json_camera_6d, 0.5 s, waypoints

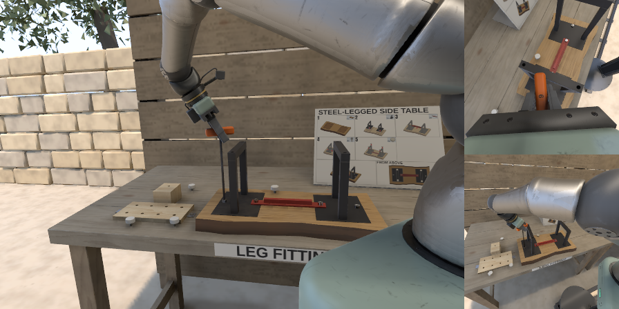R -26 -49 810, 53 79 32, 26 21 -94, 20. Camera 355, -4 -97 -22
{"arm": {"position": [-0.026, -0.049, 0.810], "rotation": [0.807, -0.582, 0.098, 0.264, 0.207, -0.942], "gripper": 0.020}}

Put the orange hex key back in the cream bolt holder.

{"arm": {"position": [-0.028, -0.048, 0.811], "rotation": [0.808, -0.581, 0.098, 0.264, 0.208, -0.942], "gripper": 0.010}}
